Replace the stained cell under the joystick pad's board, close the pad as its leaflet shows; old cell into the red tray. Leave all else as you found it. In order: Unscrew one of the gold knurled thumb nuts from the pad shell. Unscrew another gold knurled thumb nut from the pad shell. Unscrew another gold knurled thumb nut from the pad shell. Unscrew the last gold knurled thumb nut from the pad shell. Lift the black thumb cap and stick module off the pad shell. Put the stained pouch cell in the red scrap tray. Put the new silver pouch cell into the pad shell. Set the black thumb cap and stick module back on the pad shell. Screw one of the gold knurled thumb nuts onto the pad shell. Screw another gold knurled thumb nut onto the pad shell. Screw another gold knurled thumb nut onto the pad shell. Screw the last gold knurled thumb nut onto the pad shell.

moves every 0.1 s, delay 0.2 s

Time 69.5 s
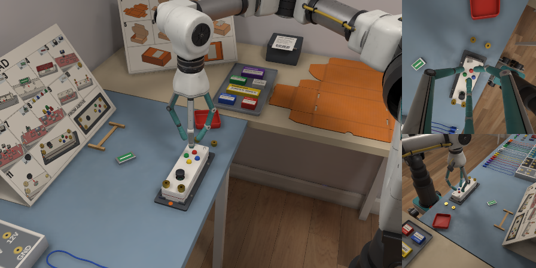C538 R493648427500600500573500432027t500480700i517510700m483510699e553576489

R491499439500568500500
R493501446500559500500
R495508458500547500500e476500475
R496514468499535501500
R498518480499522501500
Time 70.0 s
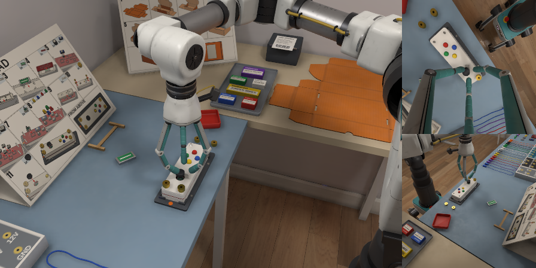C538 R489648404500600501491501400025t500481700i516509700m483509699e537576476

R499517489500512500500t500503500i497499500m502499500
R500512495500505500500t500505500i495497500m504498500
Rt500505500
R501502499t500505500i496498500m504498500
Rt500501500m504498500
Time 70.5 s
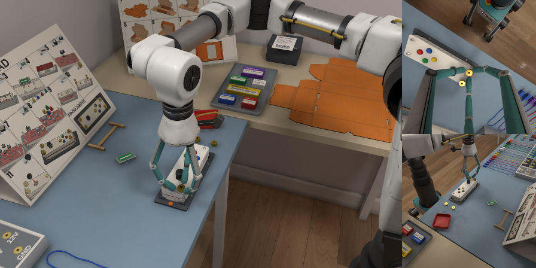C538 R488654398500600500466500406018t500485700i513507700m485508699e534578473

Rt500504499i495497498m504498499
Rt500507497i491494496m507496497
Rt500508497i490494496m508495497
hold
Rm508496497
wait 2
R500499499500475500500
R500499499500450500500
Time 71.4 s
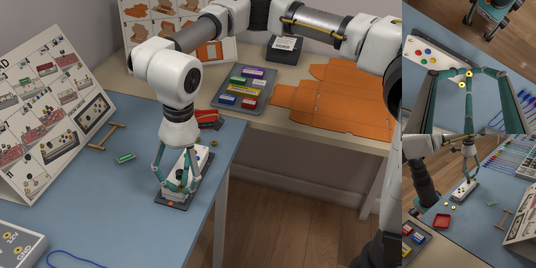C538 R488655398500600500466500406013t500487699i510506699m488507699e534578473

R500499499500429500500
R500499498500420500500
R501499498500416500500i491492496m510498497
R501499498500415500500t500508497i490491495m512497496
R501499498500414500500t500509497i489490495m513497496
